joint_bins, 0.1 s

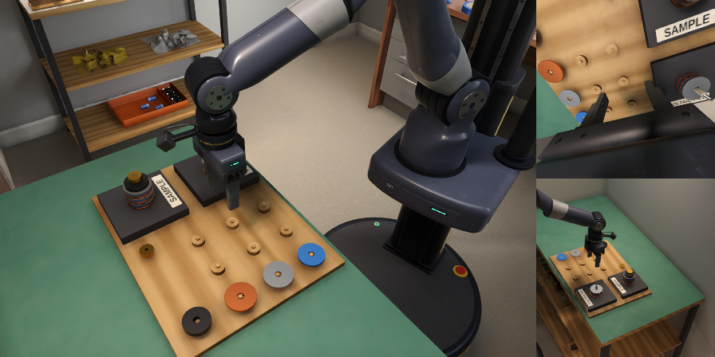R joints 26 41 74 0 65 -11, 516 -221 109, -1 0 -100, -26 -97 0, 68. Torso joints 452. Base. Camera 885 209 656, -56 -48 -68, -66 75 1

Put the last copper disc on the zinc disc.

119 133 124 128 127 137 157 128 128 128 128
